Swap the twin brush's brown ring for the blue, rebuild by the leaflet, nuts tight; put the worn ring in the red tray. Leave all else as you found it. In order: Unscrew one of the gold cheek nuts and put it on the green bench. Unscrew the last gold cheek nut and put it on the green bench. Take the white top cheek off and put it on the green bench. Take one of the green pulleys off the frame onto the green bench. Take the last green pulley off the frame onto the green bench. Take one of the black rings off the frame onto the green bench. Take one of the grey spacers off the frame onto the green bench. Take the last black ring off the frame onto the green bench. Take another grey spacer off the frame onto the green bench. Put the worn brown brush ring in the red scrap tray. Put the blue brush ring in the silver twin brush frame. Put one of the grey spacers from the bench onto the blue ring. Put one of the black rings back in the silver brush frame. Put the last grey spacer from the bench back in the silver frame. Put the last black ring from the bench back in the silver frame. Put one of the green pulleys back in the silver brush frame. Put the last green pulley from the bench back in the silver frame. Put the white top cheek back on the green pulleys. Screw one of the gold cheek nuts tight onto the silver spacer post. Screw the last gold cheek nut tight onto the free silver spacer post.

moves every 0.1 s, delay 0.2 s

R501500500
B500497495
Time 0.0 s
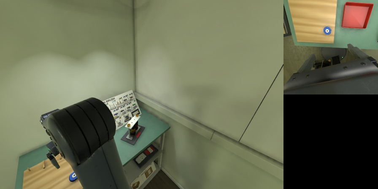C526 R412627339500600500548500588110e473535292 E438526

B499488481
B498477464
B496467450
B495462441
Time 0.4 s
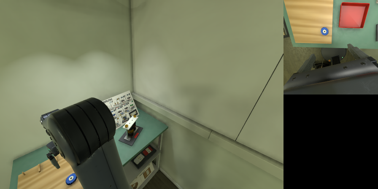C526 R417627345500600501551499586110e476535296 E438526

R501499500 B495461438
B495462440
B496467449
B498477464
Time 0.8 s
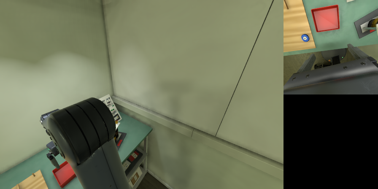C526 R415630343500600500552500585110e474538292 E438526

B499488481
hold
hold
hold
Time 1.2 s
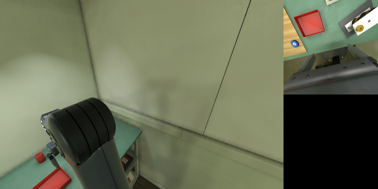C526 R410634339500600500549500587110e470542290 E438526

hold
hold
E510504
E534515
E568529
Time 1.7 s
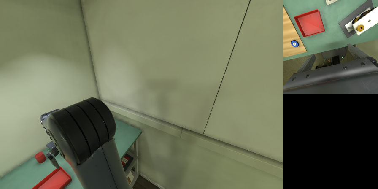C526 R410634339500600500549500587110e470542291 E438526

E600543
E620551
E624553
E611547
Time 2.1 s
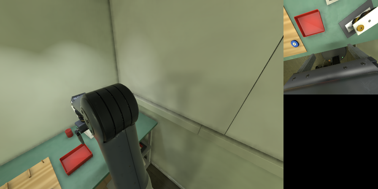C530 R431626351500600500563500578110e482534294 E456534

E582535
hold
hold
hold
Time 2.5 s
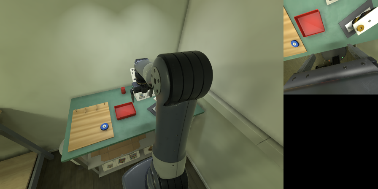C543 R500628372500600500593500538110e518536296 E482545

hold
hold
hold
hold
R503500501500507500500
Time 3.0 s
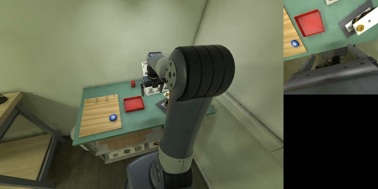C546 R516622371500600500596500527110e525530294 E484546

R507501503500517500500
R512502506500530500500
R515502508500541500500
R517502509500546500500
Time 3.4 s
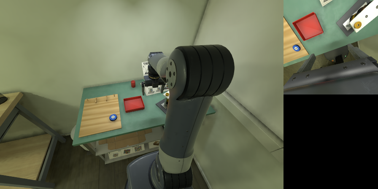C546 R521622371500600500600500502110e527530294 E484546

R518503509500548500500
R518503509500548500500
R518503509500548500500
R518503509500549500500
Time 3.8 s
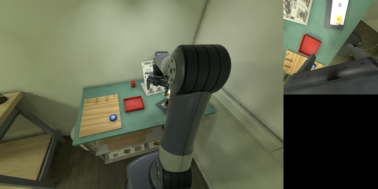C546 R528624377500600500569500428110e528532299 E484546

R519503509500549499500
R519502510500549499500
R518502509500549500500
R518503509500549500500
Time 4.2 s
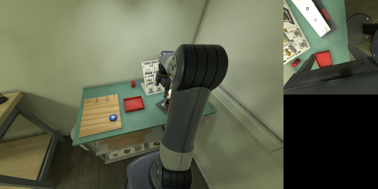C546 R535626381500600500511500401110e530534304 E484546

R518503509500549499500
R518503510500549499500
R517502509501548499500
R517503508501546500500
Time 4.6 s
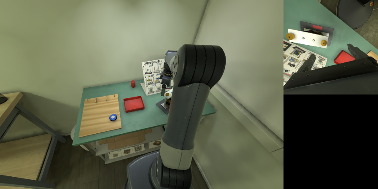C546 R543627385500600499440499420110e533536308 E484546

R516502508500543500500
R514502507500537500500
R510502505500528499500
R507500503500519499500
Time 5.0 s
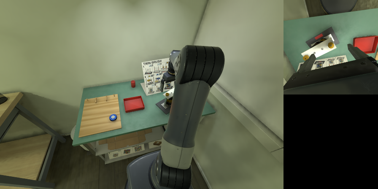C546 R550628389499600500404499473110e535538312 E484546

R504500502500512500500
R502500500
hold
hold
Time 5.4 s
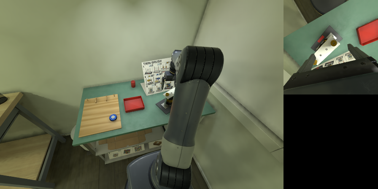C546 R552629390500600500400500492110e536539313 E484546

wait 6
R501499499
hold
R500499499
hold
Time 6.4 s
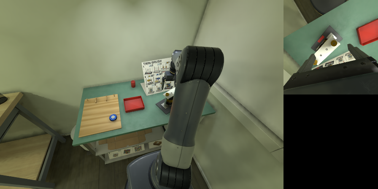C546 R552628390500600500400500492110e536539313 E484546

hold
R498504498500500500460
R496510496500500500460
R493517494500500500460
R491522494500500500460
R493523495500500500460
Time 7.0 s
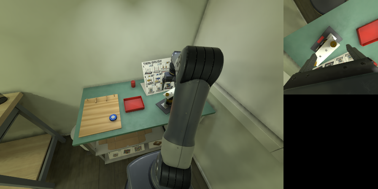C546 R551632389500600500400500492092e536539313 E484546

R496522497501500500466
R499515499
R500509499500500500460
R500504499500500500464
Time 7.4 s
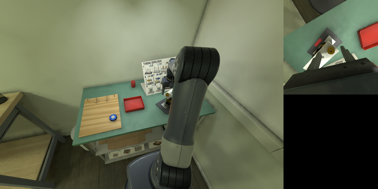C546 R548641387500600500400500492056e536540316 E484546

hold
hold
hold
hold
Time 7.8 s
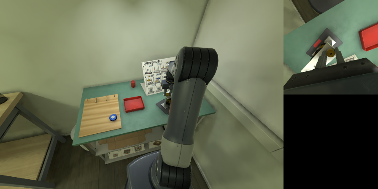C546 R548643387500600500400500492026e536540316 E484546

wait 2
R500499500500488500500
R500499500500474500500
R500499500500459500500
R500499500500448500500
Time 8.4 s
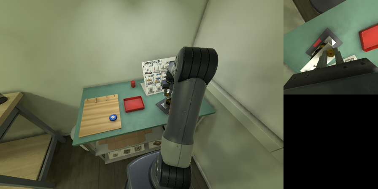C546 R548643387500600500402500479025e535540316 E484546

R499499500500443500500
R499499499500441501500
R499499499500441501500
R499499499500442501500
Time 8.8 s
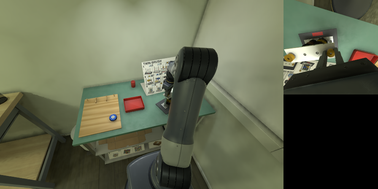C546 R548643387500600500446500416025e535540316 E484546

R499499499500442501500
R499499498500442501500
R499499498500442501500
R499499498500441501500
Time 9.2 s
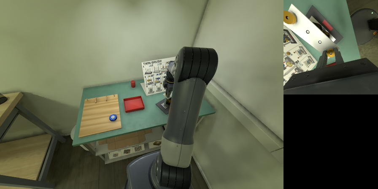C546 R548643387500600500531500405025e535540316 E484546

R499499498500442501500
R499499497500441501500
R499499497500441501500
R499499497499442500500
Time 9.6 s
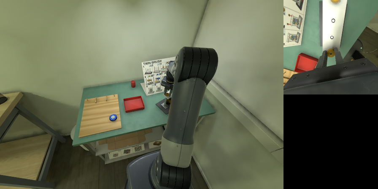C546 R548643388500600501597500474025e535540316 E484546

R500499497499442500500
R500499497499441500500
R500499497499442500500
R501499497499442500500
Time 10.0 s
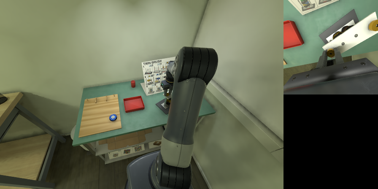C546 R548643387500600501587500550025e535540316 E484546

R501499498499442500500
R501499498500443500500
R501499498500442500500
R501499498500442500500
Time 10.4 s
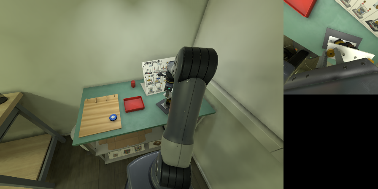C546 R548643387500600501516499599025e536540316 E484546

R501499499500442500500
R501499499500444500500
R501499499500454500500
R501499499500468500500
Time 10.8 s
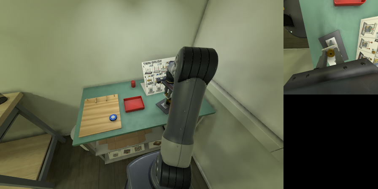C546 R548643387500600500426500568025e536540316 E484546

R501499499500482500500
hold
hold
R500499500500500500515
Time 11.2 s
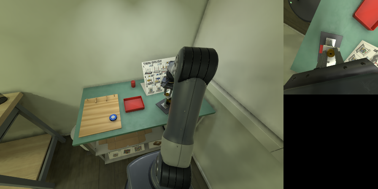C546 R548643387500600500409500542025e536540316 E484546

R500499500500500500509
hold
R500499499
R500499499500502500500
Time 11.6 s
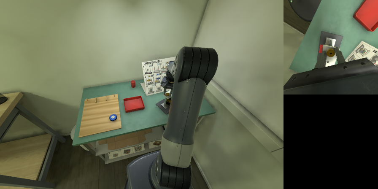C546 R548643387500600500409500542034e535540316 E484546

R500499499500512500500
R500500499500525500500
R501500499500540500500
R501500499500551500500
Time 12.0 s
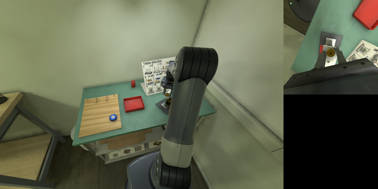C546 R548643387500600500416500554034e535540316 E484546

R500499500500556500500
R500499500500557500500
R500500499500557500500
R500500499500558500500
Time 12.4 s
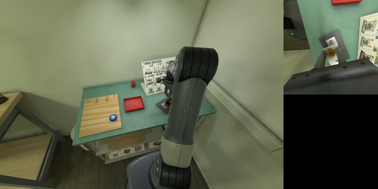C546 R548643387500600500477500597034e536540316 E484546

R500499499500558500500
R500499499500557500500
R500499499499557500500
R500500500499557500500
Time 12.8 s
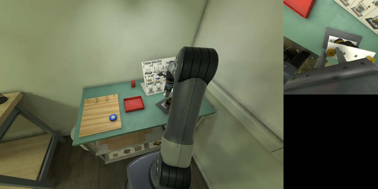C546 R548643387500600500560500580034e536540316 E484546

R500500500500558500500
R500499499500557500500
R500499499500557500500
R500499500500558499500
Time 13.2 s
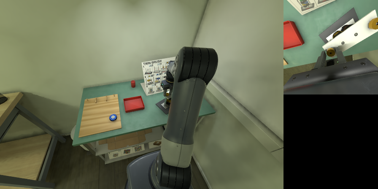C546 R548643387500600500600500506034e536540316 E484546

R500500499500558499500
R500500499500557500500
R501499499500557500500
R501499500500557500500
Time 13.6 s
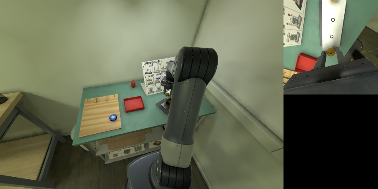C546 R548643387500600500568500427034e535540316 E484546

R500500500500557500500
R500500499500557500500
R500499499500557499500
R500499499500555499500
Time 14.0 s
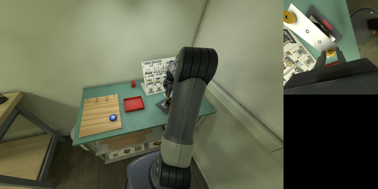C546 R548643387500600500488500401034e536540317 E484546

R500499499500545500500
R500500499500532500482
R500500500500517500500
hold
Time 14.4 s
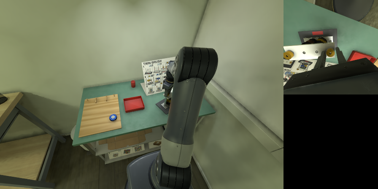C546 R548643387500600500424500435034e536540316 E484546

hold
R500499499
hold
hold
R500499499501488500500
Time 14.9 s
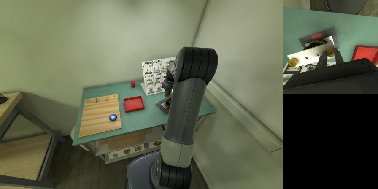C546 R548643387500600500418500443025e536540317 E484546

R500499499501474500500
R500499499500460500500
R499499499500448500500
R499499499500444500500
